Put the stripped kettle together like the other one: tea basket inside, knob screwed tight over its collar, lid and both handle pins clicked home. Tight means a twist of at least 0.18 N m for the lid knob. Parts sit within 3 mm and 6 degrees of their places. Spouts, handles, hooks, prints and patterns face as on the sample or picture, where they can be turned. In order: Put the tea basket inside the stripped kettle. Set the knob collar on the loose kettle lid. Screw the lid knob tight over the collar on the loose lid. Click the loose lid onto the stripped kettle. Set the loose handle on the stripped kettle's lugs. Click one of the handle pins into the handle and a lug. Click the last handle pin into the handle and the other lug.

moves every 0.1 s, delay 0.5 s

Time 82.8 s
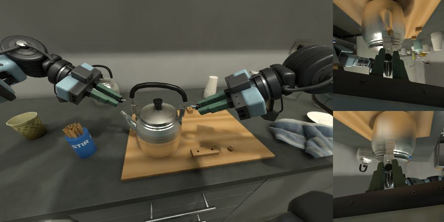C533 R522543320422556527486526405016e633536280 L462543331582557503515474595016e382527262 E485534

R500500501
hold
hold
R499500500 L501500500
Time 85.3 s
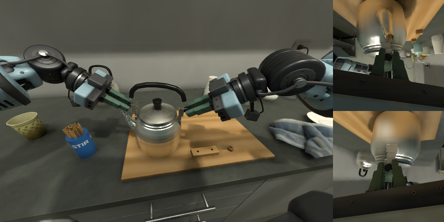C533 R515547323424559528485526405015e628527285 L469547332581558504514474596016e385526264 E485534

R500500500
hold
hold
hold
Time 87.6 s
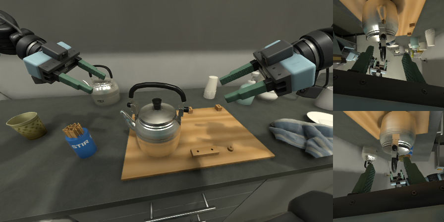C533 R536528319423558527486526404059e636535275 L448528335582557503514474596060e384521262 E485534

hold
hold
hold
hold
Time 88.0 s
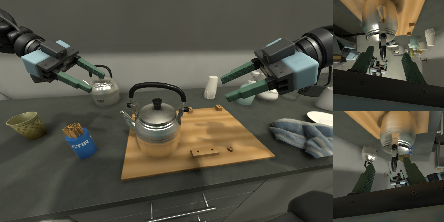C533 R536528320423558527486526404059e636535275 L448528334582557503515475596060e384521262 E485534

hold
hold
hold
hold
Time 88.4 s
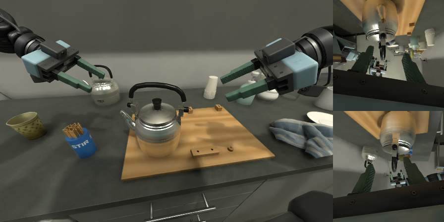C533 R536528320423558527486526404059e636535275 L448529334582557503515475596060e384521262 E485534

hold
hold
hold
hold
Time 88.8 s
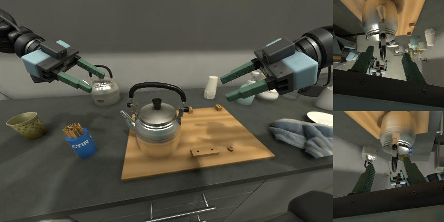C533 R536528320423558527486526404059e636535275 L448529334582557503515475596060e384521262 E485534

done
